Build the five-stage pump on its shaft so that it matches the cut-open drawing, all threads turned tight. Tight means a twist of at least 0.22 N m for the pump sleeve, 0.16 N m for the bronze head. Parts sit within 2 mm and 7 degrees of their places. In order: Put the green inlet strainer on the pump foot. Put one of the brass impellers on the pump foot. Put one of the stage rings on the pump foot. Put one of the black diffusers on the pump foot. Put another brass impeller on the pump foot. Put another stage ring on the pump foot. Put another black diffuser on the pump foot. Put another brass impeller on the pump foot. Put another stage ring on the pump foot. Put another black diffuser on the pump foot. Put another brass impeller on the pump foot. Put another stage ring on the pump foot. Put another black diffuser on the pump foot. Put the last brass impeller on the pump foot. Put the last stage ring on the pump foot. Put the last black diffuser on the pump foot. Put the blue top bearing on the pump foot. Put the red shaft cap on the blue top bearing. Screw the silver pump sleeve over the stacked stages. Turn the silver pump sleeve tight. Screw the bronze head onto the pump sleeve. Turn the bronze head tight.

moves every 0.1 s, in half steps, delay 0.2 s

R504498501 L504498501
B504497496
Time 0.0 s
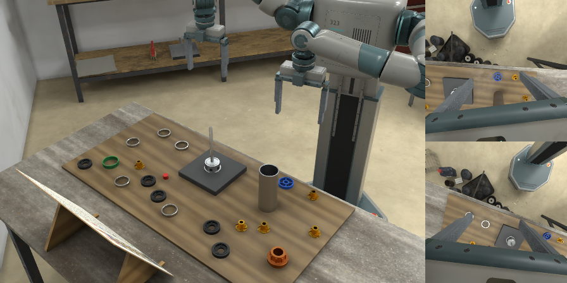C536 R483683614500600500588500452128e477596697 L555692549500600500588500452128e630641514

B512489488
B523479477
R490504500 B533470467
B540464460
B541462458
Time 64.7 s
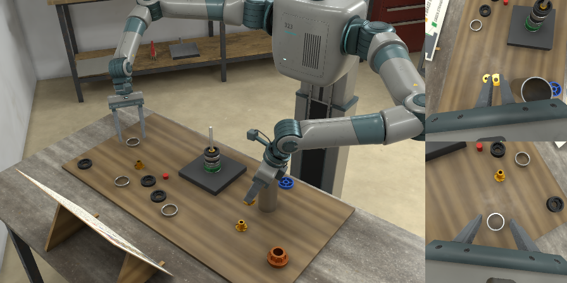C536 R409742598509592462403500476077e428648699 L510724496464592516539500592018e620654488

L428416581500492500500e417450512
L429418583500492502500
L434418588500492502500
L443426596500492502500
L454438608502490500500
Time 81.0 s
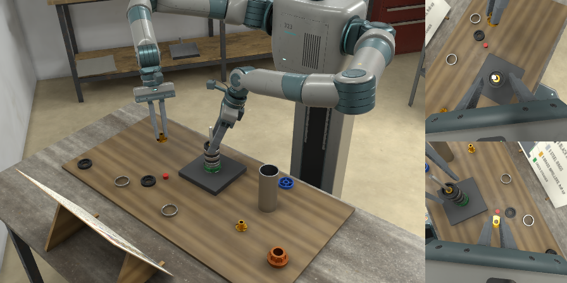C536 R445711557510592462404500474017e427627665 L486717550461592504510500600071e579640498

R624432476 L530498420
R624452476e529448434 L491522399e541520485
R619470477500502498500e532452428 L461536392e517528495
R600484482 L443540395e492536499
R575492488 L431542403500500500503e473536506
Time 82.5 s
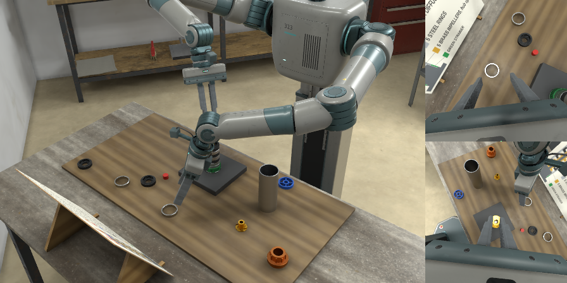C536 R485694550510592462403500476017e437609646 L457732507462592505510499599077e567656503

L490532500
hold
hold
hold
hold
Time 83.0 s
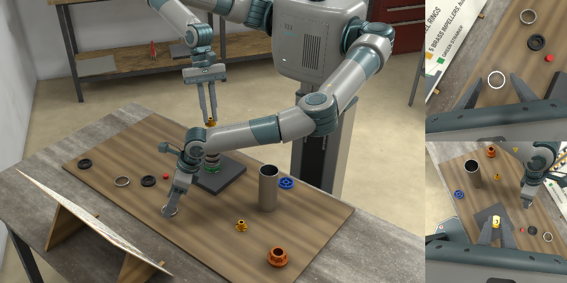C536 R485694550510592462403500475017e437609646 L450742505461592504510500599077e560663509

hold
R502504500 L504506501
R502510500 L504514501
R502518502 L504520501
R502520502 L502518500
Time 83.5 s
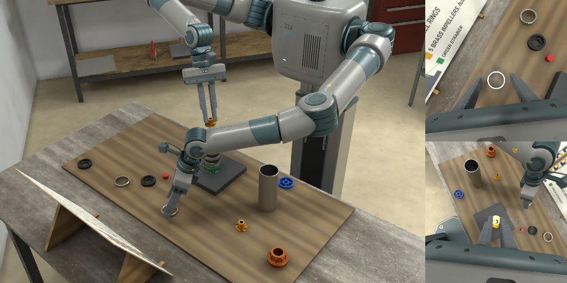C536 R485694550510592462403500475017e437609646 L450743505461592504510500599077e560663509

L502512500
hold
R504500501
hold
L504498501500500500464
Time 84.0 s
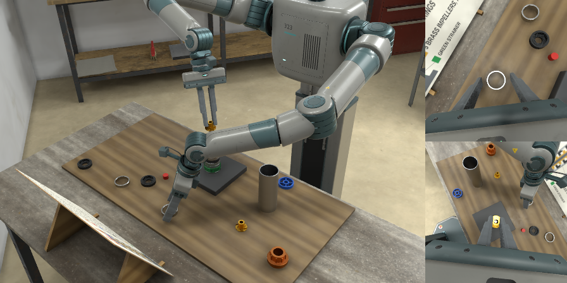C536 R485698550510592462403500476017e436611646 L449746505461592504510500599077e559665510

hold
hold
L504498503
L504486503
L504464503
L502446500
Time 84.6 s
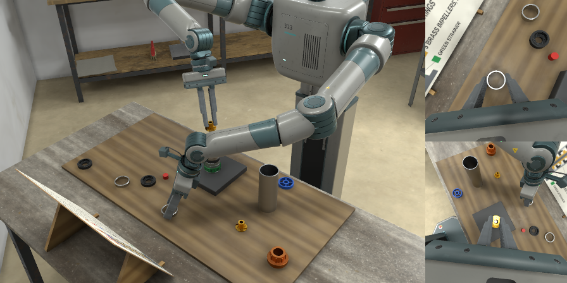C536 R485698550510592462403500476017e436611645 L450746505461592504510500599051e559665510

L502438500
L504448503
L504468503
hold
hold
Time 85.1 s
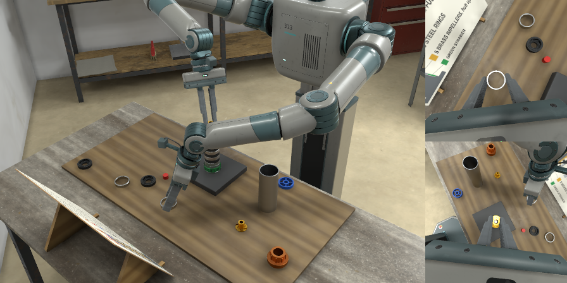C536 R485698550510592462403500475017e436611645 L450737505461592504510500599051e560660508

hold
hold
R504518501
R504542501
R504566501e494536473
R502576500e492540474
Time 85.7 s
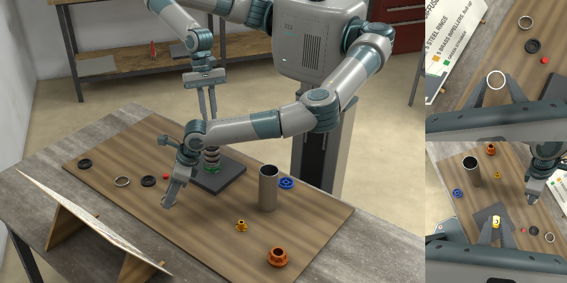C536 R485698550510592462403500475017e436611645 L450736505461592504510500599051e560659508

R502566500
R502548500
R504526501
R504510501500500500520 L504494503
L512482512
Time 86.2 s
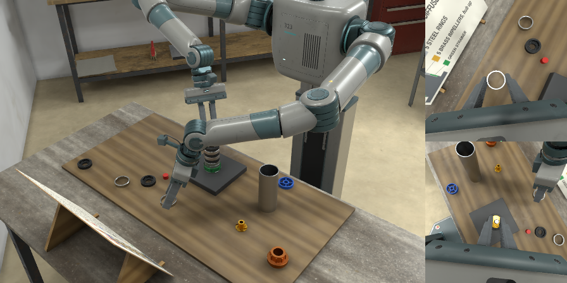C536 R485712550510592462403500475017e435618641 L450736505461592504510500599051e560659508

L520468524
L534446540
R503496505 L544430554
R499482516 L552416565e538438476
R495466532 L557410572e534436479
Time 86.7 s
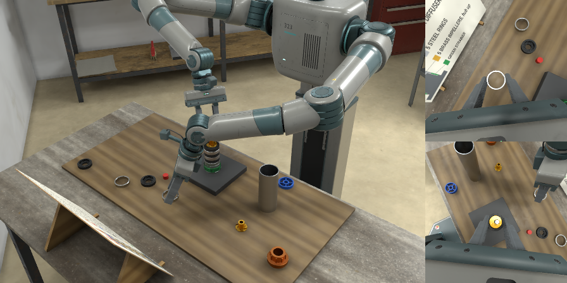C536 R485714550510592462403500475037e435619641 L452732508461592503510501600051e563656506

R482456558 L556408574e535430484
R466456580500502502504 L558408577
R434474576500508500500 L558408577
R403496557502512500504e481514592 L558410579
R381516533502516500500 L561420581
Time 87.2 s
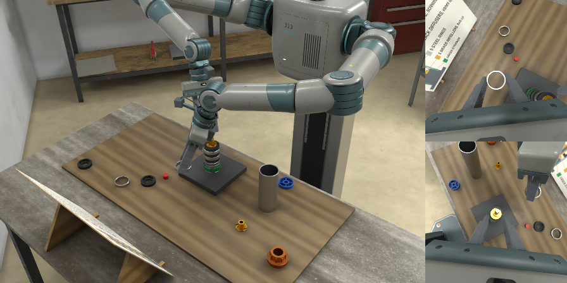C536 R482708558509592461403500476041e433616651 L463713523460592503510501600051e572641501

R372528515502516500504 L567434584
R371532507500518500500 L571450587
R369534504500518500504 L569466587
R369534504500518502500e492530523 L557482572
R369532504500518502504 L544492554
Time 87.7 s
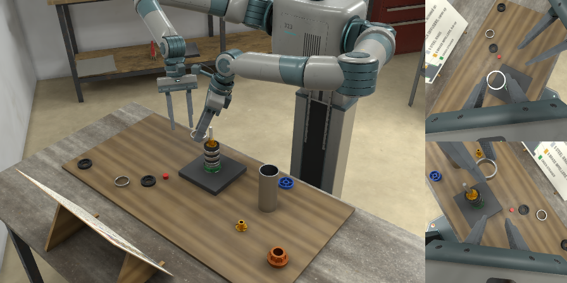C536 R458710565506592461401501486049e429622668 L476698540460592503510501600051e579628500

R370532502500518502500 L525498531
R370534502500520502504
R368534502500520502500
R369534504500520502504 L504498503
R369532504500518502500
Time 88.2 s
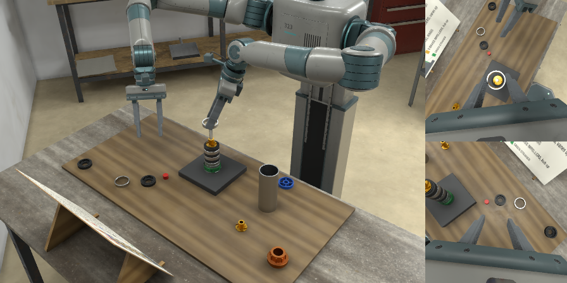C536 R429718566501592461400501499061e427629673 L484696551461592503510501599051e580625500

R369530504500518502504e496532477
R369530504500518502500e496532465
R369532504500518502504
R370532502500518502500
R374534503500518502503
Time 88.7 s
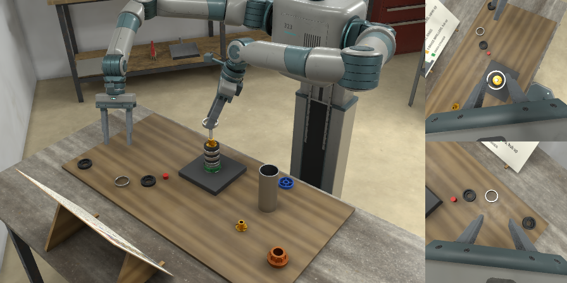C536 R400726566496592461401501513069e426636671 L484695551461592504510500599051e580625500

R384542501499518504500 L504498501
R404552502499516504500
R437556500
R467550501
R488532500500502502500
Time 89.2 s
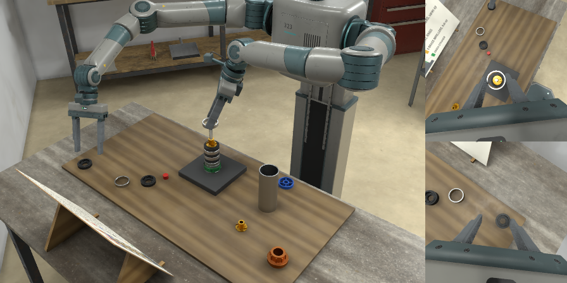C536 R374735567491592462403501525076e425647661 L484696551461592504510500599051e580625500

hold
hold
hold
hold
hold
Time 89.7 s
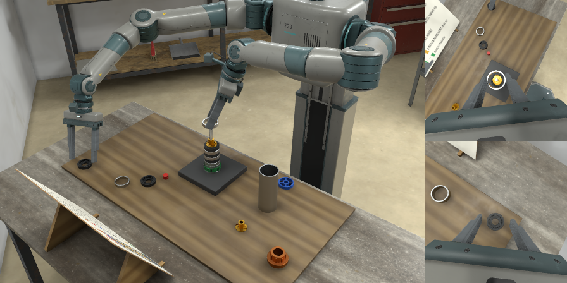C536 R369742567490592462404500527076e426652657 L484696551461592504510500599051e580625500

hold
R504496499
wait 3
R504504503 L504514501
R504514503 L502534500e494520497
R504522503 L502560500e493534495
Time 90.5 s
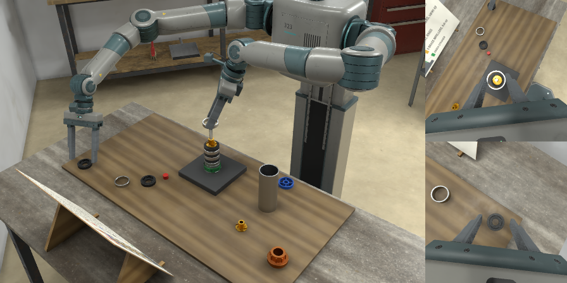C536 R369742567490592462404500527076e426652657 L484696551461592504510500599051e580625500

R504522501 L502576498e491544494
R504514501 L504578501
R504504501500500502464 L504568501
L504548501
L504534501
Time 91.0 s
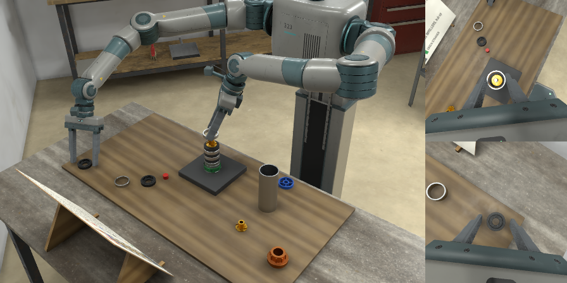C536 R369746567490592462404500527076e426655656 L484708551461592504510500599051e578632499

hold
R504494501
R504476501
R504454501
R504440503
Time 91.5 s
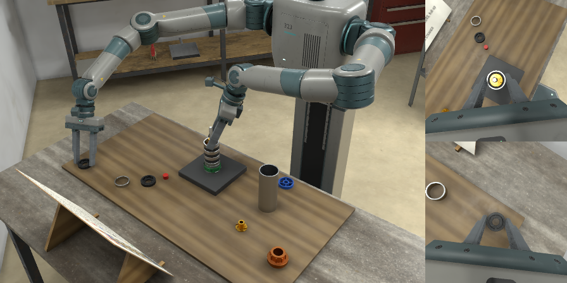C536 R369746567489592462404500527050e426655657 L484715551461592504510500599051e577637499

R504442503
R504458501500500498500
hold
hold
hold
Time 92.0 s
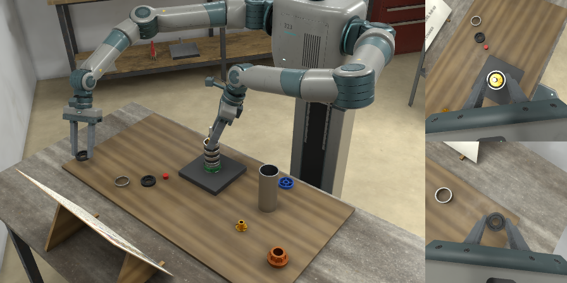C536 R369737567489592462404500527050e426650659 L484715551461592504510500599051e577637499

R504496501
hold
R514490500 L504500501500500500520
R531482497500496502500
R558468492500492502500e498468512
R585456488500488500500
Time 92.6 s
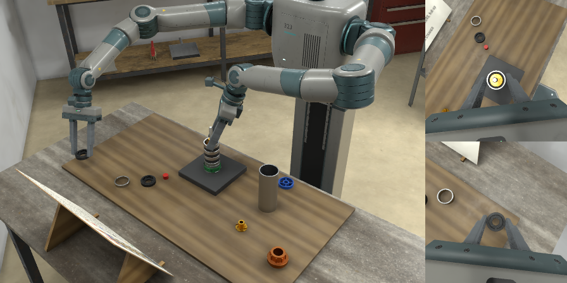C536 R369736567490592462404500527050e426649659 L484715551461592504510500599070e577637499

R606444485500486500500 L510490500
R618440483500484498500 L523476498
R622438484500484498500 L545460495
R627436483500484498500 L573452490
R627436483500484498500e507452505 L582452469500506500493e586472472
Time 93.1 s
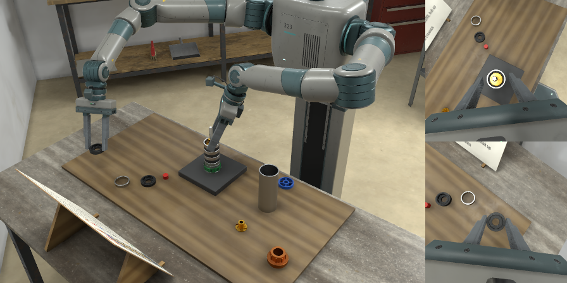C536 R386727564492592461402499520050e426639666 L485714551461592504510500599071e578636498

R627436483500484500500 L575460438500514500500e603482469
R627436483502482498500 L556472408502522500488
R625438480502482498500 L535486388502526500500
R625440480500482498500 L520500380500530500495
R625442480500484498500 L515514377500532500500
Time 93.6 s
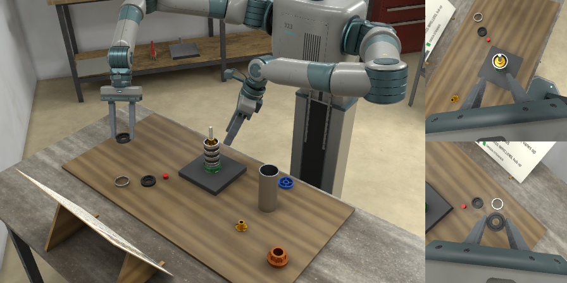C536 R412714561496592460400499508050e427628669 L499706542461592506517500599058e597631493

R629446483500484500500 L514528381498534500497
R631450483500484500500e516458466 L516542383498534500500
R633456482500482500500e517458458 L515556387498532500500
R633462480500482498500e518460452 L512566394500532500500
R635468480500482498500 L511574400500532500500
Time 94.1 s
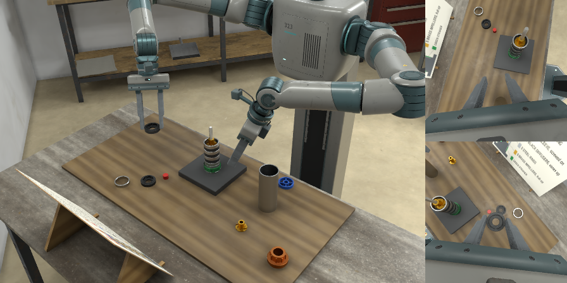C536 R439702557501592461400499496050e429620666 L502709516464592516539500592050e610640489

R635476482500482498500 L510582406498530502500
R635482482500484498500 L510588415498528502500
R631488483500484500500 L511590425498526502500
R614492487500486500500e525476435 L507582444498520500500
R587496490500488500500e521482447 L504566466
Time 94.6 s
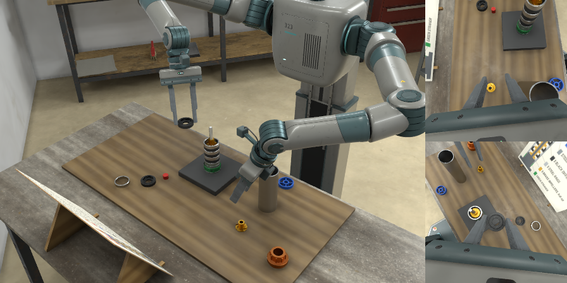C536 R467696552506592461401499483050e434611655 L504725494468592524559499580050e610652489

R558498495e514490464 L502546486
R531498499
hold
L500498502
hold
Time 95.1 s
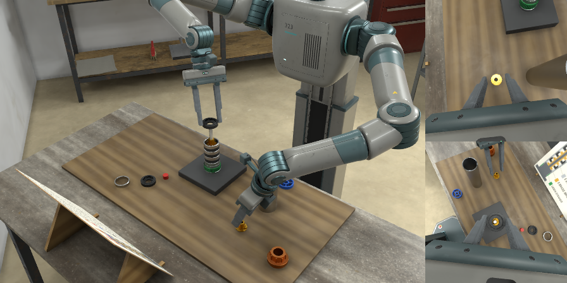C536 R485696550509592462403499476050e438607645 L505739486471592526566499575050e606661490

hold
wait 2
R497500504 L499496504
R497500506
hold
hold
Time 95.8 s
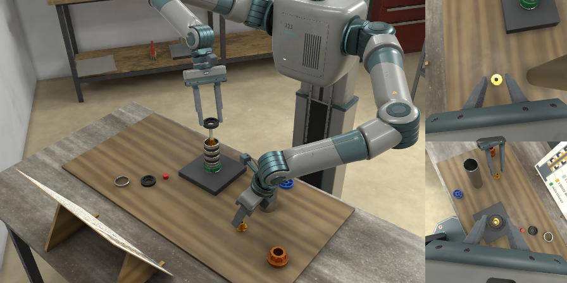C536 R485695549509592462403499476050e438607645 L505739486471592526566500575050e606661490

hold
hold
R502518502 L502508502
R502538502 L502520502
R502560502 L502528502500502500500
R502568502e491538478 L500528502
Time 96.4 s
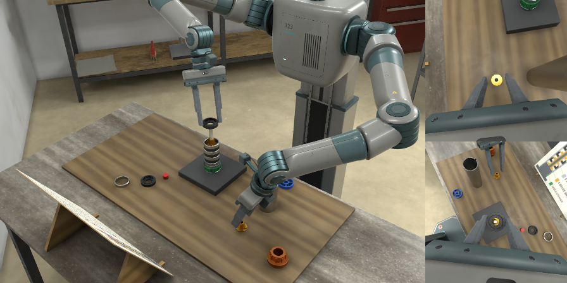C536 R485696550509592462403499476050e438608645 L505739486471592526566500575050e606661490

R502560502e493534481 L500518502
R502546502e494526485 L502508502500500500460
R502532502e496522487
R502526502e496518489
R502516502
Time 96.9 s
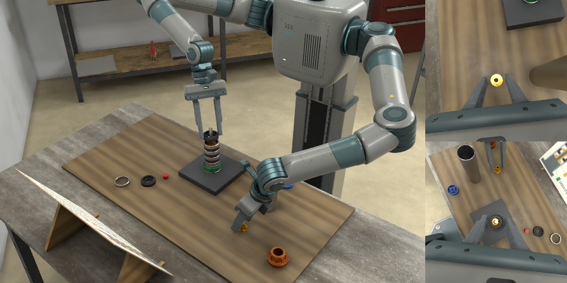C536 R485709550509592462403500476050e436614642 L505744486471592526567500574045e605664490

L500494502
L500476502
L500454502
L502440502e500468498
L502442502e500468498
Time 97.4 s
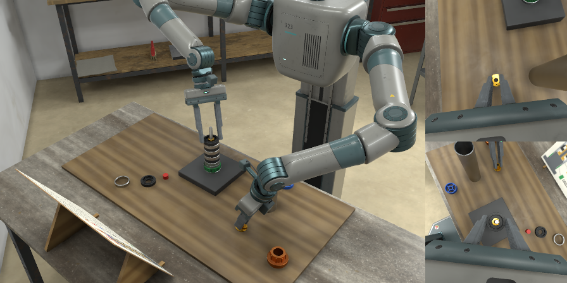C536 R485712550509592462403500476050e436616641 L505744486471592526567500574018e605663490

L502458502
hold
hold
hold
hold
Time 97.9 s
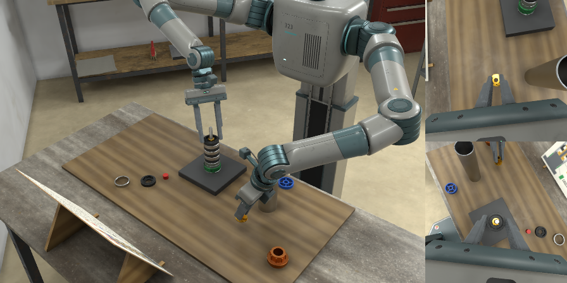C536 R485712550509592462403500476050e436616641 L505734486471592526567500575018e606657489

hold
L501496506
L497484520500496502500
R504500503500500500520 L490466537500492502500
L482444562500486500500
L474426581500482500500
L470414596500478500500
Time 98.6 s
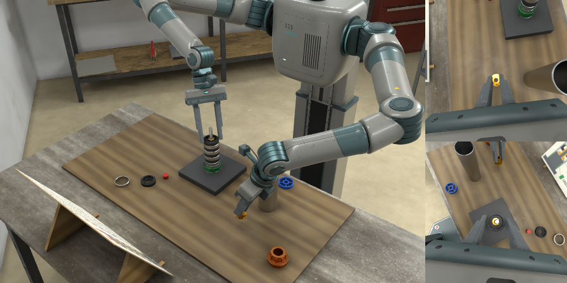C536 R485712550509592462403500476065e436616641 L504732489470592526565500576018e607656489

R499494506 L469408602500476500500
R497480518 L468408606502476500500e472434508
R490466533 L468408606502476500500
R478456561 L468410608502476500500
R457458578 L467412610500476500500
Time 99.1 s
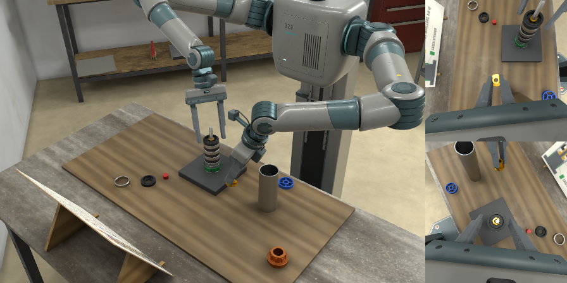C536 R485712551509592462403500476070e436616642 L498715507466592520552501585018e605644489

R427484559e477510591 L466422616500476500500
R399512524500500500503e480530561 L464434620500476500500
R382538488e481544529 L461454621502476500500
R377548469e483552507 L462470615502478500500
R377550461e485554493 L472484597502482500500
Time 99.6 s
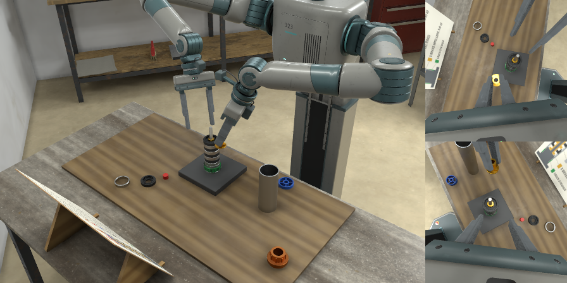C536 R473706561509592461403499476073e432615659 L490697531463592513536501593018e595629494

R379550461e489552484 L482492574502486500500
R379548461 L490496545
R381548462500500502503
R379548459
R379550459
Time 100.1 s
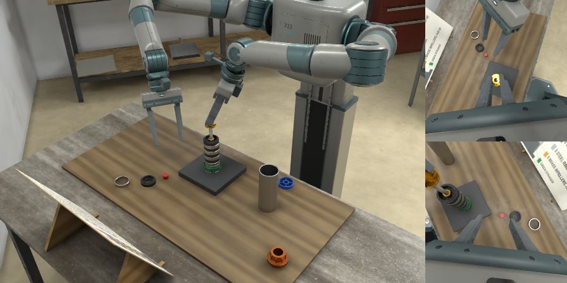C536 R446717554510592462403500476073e428626659 L484694550462592509524500597018e582622500

R379550459 L504498499
R381552462
R394560464
R412568469
R442568480
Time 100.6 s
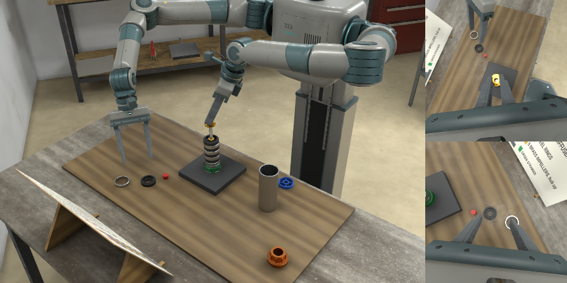C536 R420729545510592463403501475076e428640651 L483694551462592510523500597018e581622500

R469558489
R493536495
hold
hold
R504498501
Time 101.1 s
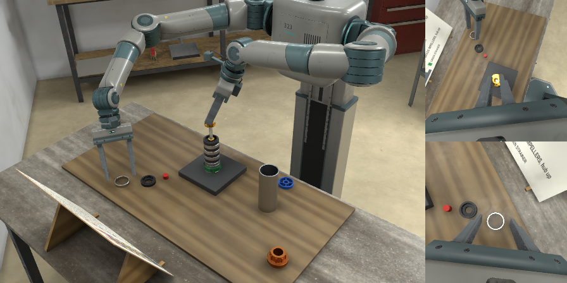C536 R407742541510592462403500475076e429652643 L483694551462592510523500597018e581622500

hold
hold
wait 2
R506496501 L506498501
hold
R504496499
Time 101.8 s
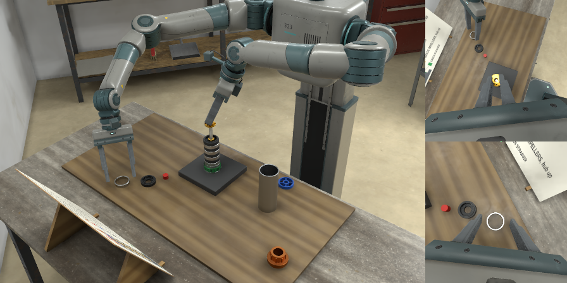C536 R407743541509592462403500476076e429653643 L484694551462592510523500597018e581622500

hold
hold
hold
R504504503 L502504500
R504512503e504510488 L502512500498498500500
R504518503e504512487 L502518500
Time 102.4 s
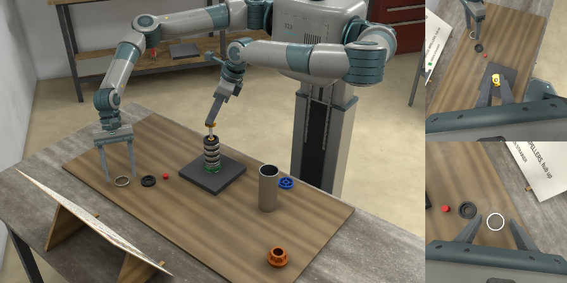C536 R407742541509592462403500476076e429652643 L484694551462592510523500597018e582622500

R504520501 L504520501
hold
hold
hold
R504498503
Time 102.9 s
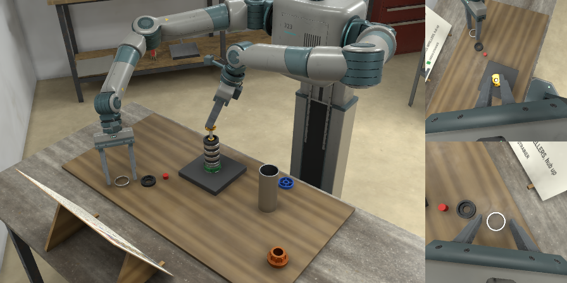C536 R407746541509592462403500476076e429654642 L484697551462592509523500597018e581623500

R502498502500500500464 L502498500
hold
hold
hold
R504484501
R504464501
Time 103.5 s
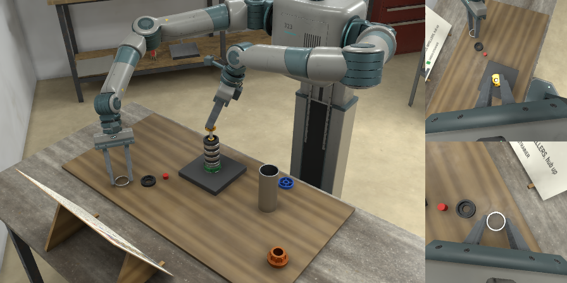C536 R407746541509592462403500476051e429654642 L484698551462592509523500597018e581623500

R504446501
R504438501
R504448501
R502468500
hold
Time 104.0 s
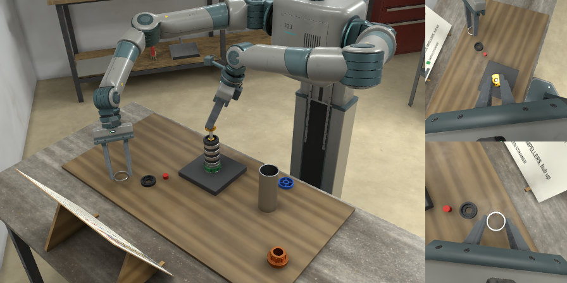C536 R407739541509592462403500476051e429650643 L484698551462592509523500597018e581623500

hold
R504496501
hold
R504496503 L504500501
L504512501
L504528501
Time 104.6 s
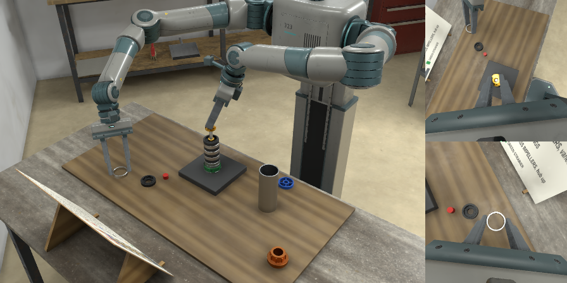C536 R407736541509592462403500476051e429648644 L484698551462592509523500597018e581623500

L504540501
R506496501 L504544501
R520484503 L504538501
R540470505 L504528501
R565450509 L504514501
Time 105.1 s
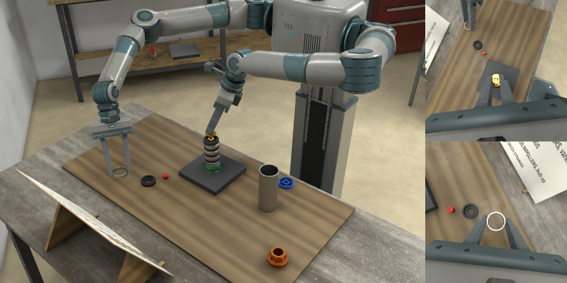C536 R407736541509592462403500476051e429648644 L484704551462592509523500597018e580627499

R587434511 L504506501500500500520
R601422513e502430523
R609418512 L504500501
R613418513
R613416513 L504496501e502498498
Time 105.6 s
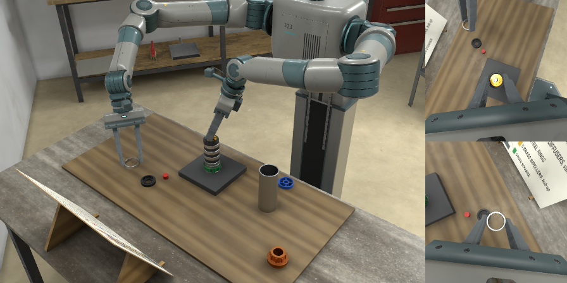C536 R420726542509592462403499476051e428638649 L484708551462592509523500597038e579630499

R613416515 L514484498e513488496
R613418515 L531468495e528480492
R617424516 L559458488e556476483
R623430515 L584458482500500500506e579480475
R628440513 L604482475500502500500e599494468
